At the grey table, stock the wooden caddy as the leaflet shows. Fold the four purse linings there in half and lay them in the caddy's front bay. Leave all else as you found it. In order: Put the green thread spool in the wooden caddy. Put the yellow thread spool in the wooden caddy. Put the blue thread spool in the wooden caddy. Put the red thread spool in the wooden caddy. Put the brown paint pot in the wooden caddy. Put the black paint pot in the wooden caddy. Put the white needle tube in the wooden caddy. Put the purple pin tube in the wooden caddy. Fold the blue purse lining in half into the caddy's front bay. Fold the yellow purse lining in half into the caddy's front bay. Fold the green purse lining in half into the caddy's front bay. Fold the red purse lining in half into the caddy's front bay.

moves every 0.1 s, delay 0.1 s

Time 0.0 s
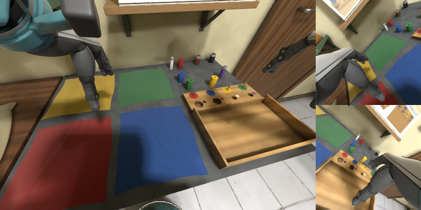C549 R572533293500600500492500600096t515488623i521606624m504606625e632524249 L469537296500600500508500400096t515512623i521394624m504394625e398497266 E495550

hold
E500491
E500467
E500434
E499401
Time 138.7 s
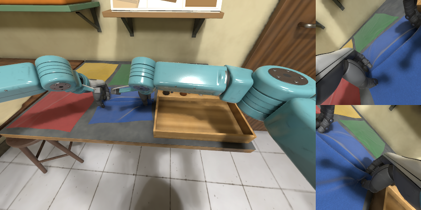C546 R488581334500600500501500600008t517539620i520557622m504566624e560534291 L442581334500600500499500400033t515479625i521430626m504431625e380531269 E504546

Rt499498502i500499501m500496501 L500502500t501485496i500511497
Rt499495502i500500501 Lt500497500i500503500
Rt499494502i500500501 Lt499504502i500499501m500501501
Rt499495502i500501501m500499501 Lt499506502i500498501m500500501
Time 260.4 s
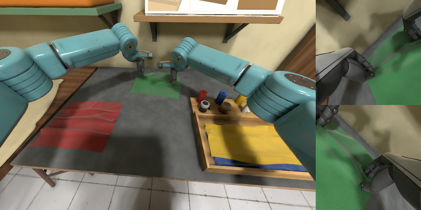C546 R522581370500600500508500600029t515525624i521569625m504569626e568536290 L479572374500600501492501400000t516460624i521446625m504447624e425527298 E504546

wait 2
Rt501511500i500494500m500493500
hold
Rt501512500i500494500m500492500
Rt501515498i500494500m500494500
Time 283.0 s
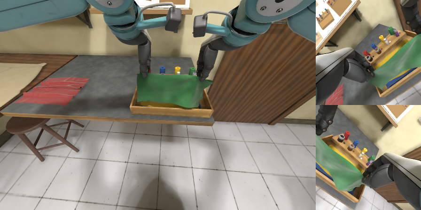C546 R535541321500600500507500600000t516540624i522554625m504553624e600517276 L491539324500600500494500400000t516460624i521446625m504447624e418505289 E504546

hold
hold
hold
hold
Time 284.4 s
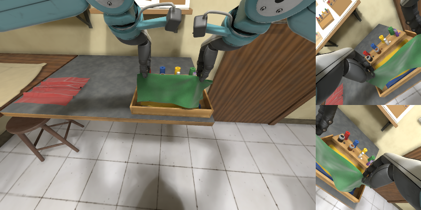C546 R535542321500600500506500600000t516540624i522554625m504553624e601517276 L491540324500600500494500400000t516460624i521446625m504447624e418505290 E504546

R502512497 L502512497
R501512496 L501512494
R501512495 L501511493
R501511494 L501510497
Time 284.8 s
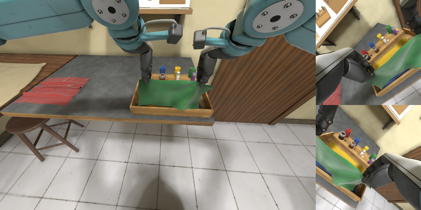C546 R536546320500600500506500600000t516540624i522554625m504553624e602519275 L492544322500600500494500400000t516460624i521446625m504447624e418507290 E504546

R500510495 L500509503
R500509502 L500507508
R500508509 L500504512
R501506513 L501502514499500500500
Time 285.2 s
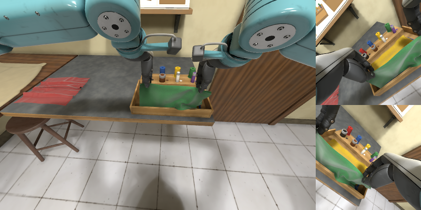C546 R536551318500600500506500600000t516540624i522554625m504553624e604521275 L492548323500600500494500400000t516460624i521446625m504447624e418509291 E504546

R500504513499500500500 L500501514e501499500
R500503513 L500500514499500500500
R500503513499500500500 L500500513499500500500
R500504513499500500500 L501501513
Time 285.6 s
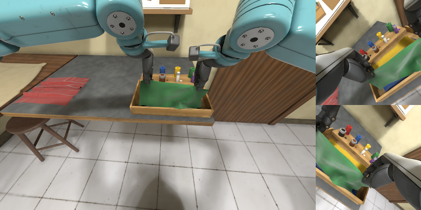C546 R536553324500600499507501600000t516540624i522554625m504553624e602523277 L492549328500600499494499400000t516460624i521446625m504447624e419509292 E504546

R500504513499500500500 L500502514499500500500
R500503513499500500500 L500502513
R501504512 L500503513
R501504512 L501504513500500500500
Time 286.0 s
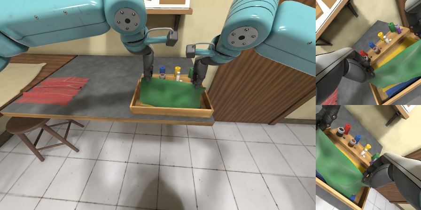C546 R536554328500600497506503600000t516540624i522554625m504553624e600524278 L492549333500600497494497400000t516460624i521446625m504447624e420510293 E504546

R500505512499500500500 L500504513499500500500
R500505513 L500505512
R500506512 L500507511
R500505510 L501506509
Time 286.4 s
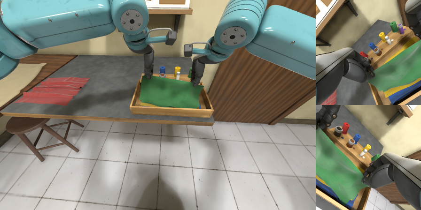C546 R537556334500600495506505600000t516540624i522554625m504553624e599525279 L493551339500600496494496400000t516460624i521446625m504447624e422512294 E504546

R500503507 L501504507500500500500
R500501504 L500502504
hold
hold
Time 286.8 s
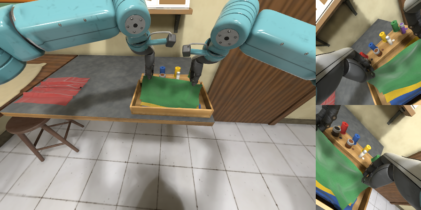C546 R537557338500600495507505600000t516540624i522554625m504553624e598526280 L493553342500600495494495400000t516460624i521446625m504447624e423514294 E504546

hold
R500499497499500500500 L501497498
R500497495 L501494495
R500496493e502494498 L502491491
R500495492 L501490489
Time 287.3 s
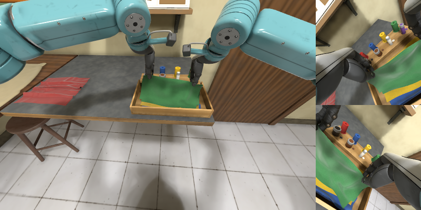C546 R537557337500600495507505600000t516540624i522554625m504553624e598526280 L493552341500600496494496400000t516460624i521446625m504447624e423513294 E504546

R501496492 L501490488
R501497492 L501492487501500500500
R500501495 L501493486
R500505499 L501494485501500500500e496492496
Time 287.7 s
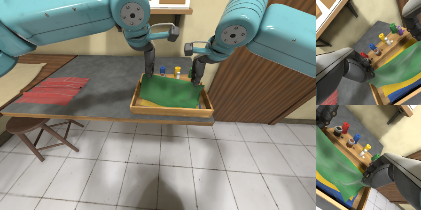C546 R537555333500600495507505600000t516540624i522554625m504553624e599524279 L494548336500600496494496400000t516460624i521446625m504447624e422511293 E504546

R501507504499500500500 L501496486
R501507507 L502499487
R500506509 L502504490
R500505509 L502510494
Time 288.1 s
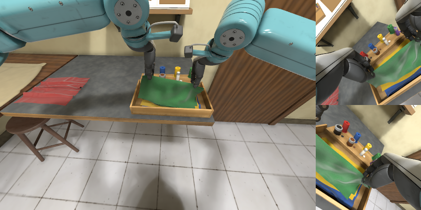C546 R537558334500600494507506600000t516540624i522554625m504553624e599525279 L494546331500600497494497400000t516460624i521446625m504447624e421508292 E504546

R501505509 L500513501
R501505509501500500500 L499512507
R500505508 L499511511499500500500
R500506507 L499511513
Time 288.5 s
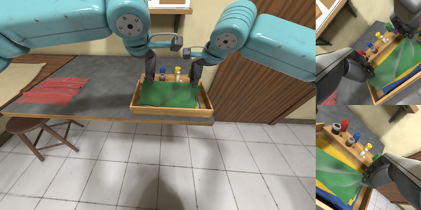C546 R537560338500600494507506600000t516540624i522554625m504553624e598526280 L494551330500600497494497400000t516460624i521446625m504447624e421511293 E504546

R501506508501500500500 L499511512499500500500
R501506508 L499510512
R500505507501500500500 L499509512499500500500
R500505507501500500500 L499510511499500500500
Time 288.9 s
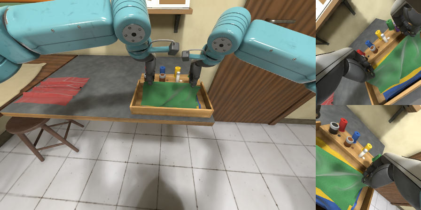C546 R538562341500600495507505600000t516540624i522554625m504553624e597528280 L494555335500600496494496400000t516460624i521446625m504447624e421514294 E504546

R501506508501500500500 L500511511
R501507508502500500500 L500510511
R500506507 L500510511
R500506506502500500500 L500510511
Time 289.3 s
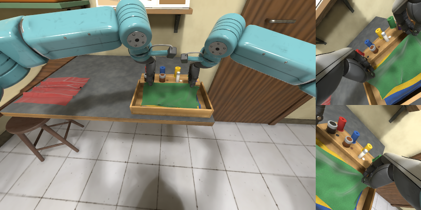C546 R538565344500600497506503600000t516540624i522554625m504553624e596529281 L494559340500600495494495400000t516460624i521446625m504447624e422516295 E504546

R500506507502500500500 L500511511501500500500e501504501
R501507507502500500500 L499511510502500500500e501503501
R501507506502500500500 L500510510
R500507506503500500500 L500511511502500500500
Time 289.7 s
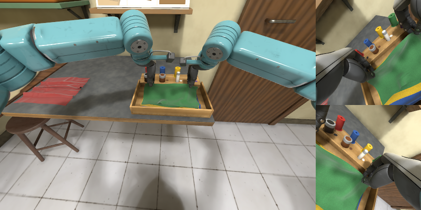C546 R538567347500600499507501600000t516540624i522554625m504553624e596531281 L494564345500600496494496400000t516460624i521446625m504447624e423518296 E504546

R500507506503500500500 L500511511503500500500
R500507506503500500500 L500510511503500499500
R500507506504500500500 L500510510504500499500
R501507506504500500500 L500510510505500500500
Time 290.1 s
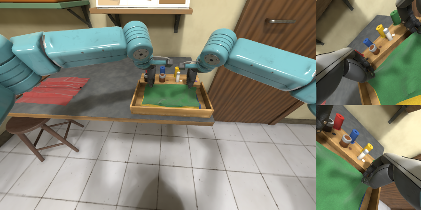C546 R538570350500600503506497600000t516540624i522554625m504553624e596533281 L494568349500600499494499400000t516460624i521446625m504447624e424521296 E504546

R501508505503500500500 L500511509506500500500
R500508504503500500500e501501499 L500511508506500500500
R500507503 L500510506505500499500
R500505501502500500500 L500507504504500499500
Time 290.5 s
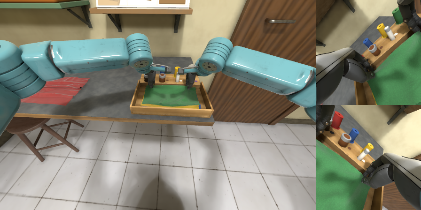C546 R538574353500600508506492599000t516540624i522554625m504553624e596535281 L494573353500600507494507400000t516460624i521446625m504447624e424524297 E504546

L500505502
hold
R500500500
hold
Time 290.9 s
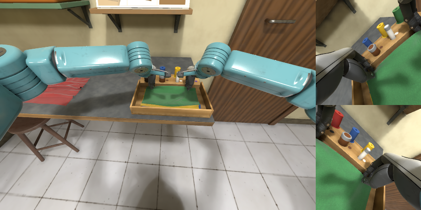C546 R538575353500599510506490599000t516540624i522554625m504553624e597535281 L494575355501599510494510401000t516460624i521446625m504447624e423526297 E504546

hold
R500502500t499492501i499508500m500509502 L500502500t499508500i500493501m500492502
R500503500t498489501i499511500m500510502 L500503500t499511500i500489500m500490502
R500503501t499491500i500509500 Lt499509500i500491500
Rt500497500i500503500m500503500 Lt500503500i500497500
